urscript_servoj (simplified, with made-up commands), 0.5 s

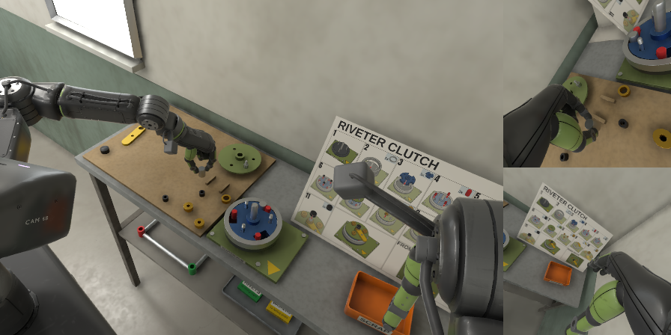R joints 6 124 38 99 -61 87 -152, 357 -338 383, 0 0 -100, 100 0 0, 96, tips 15 -12 123, 21 106 124, 4 106 125, -13 107 122, -28 104 102. L joints 108 58 -106 109 82 -53 28, 506 209 70, 0 1 -100, -89 46 1, 5, tips 15 -32 124, 16 -61 125, 7 -44 68, -10 -40 60, -21 -40 54. Torso joints 323. Base. Camera 79 -305 736, 56 44 -70, 67 -74 7
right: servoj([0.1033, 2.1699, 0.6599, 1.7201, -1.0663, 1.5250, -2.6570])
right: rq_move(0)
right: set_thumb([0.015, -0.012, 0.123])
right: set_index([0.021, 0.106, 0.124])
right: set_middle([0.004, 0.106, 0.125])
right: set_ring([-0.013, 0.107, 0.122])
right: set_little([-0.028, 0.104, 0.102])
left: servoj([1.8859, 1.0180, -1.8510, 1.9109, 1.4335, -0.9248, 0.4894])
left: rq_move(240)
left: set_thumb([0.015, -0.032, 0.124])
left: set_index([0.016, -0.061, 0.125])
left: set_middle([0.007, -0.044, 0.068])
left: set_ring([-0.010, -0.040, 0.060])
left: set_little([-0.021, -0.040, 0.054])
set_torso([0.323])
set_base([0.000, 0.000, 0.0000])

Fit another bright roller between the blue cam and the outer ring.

left: servoj([1.9679, 0.7425, -1.8114, 2.0492, 1.2934, -1.1084, 1.0621])
left: rq_move(255)
left: set_thumb([0.017, -0.048, 0.118])
left: set_index([0.018, -0.045, 0.120])
left: set_middle([0.007, -0.044, 0.064])
left: set_ring([-0.010, -0.041, 0.057])
left: set_little([-0.021, -0.040, 0.052])
set_base([0.000, 0.000, 0.0001])
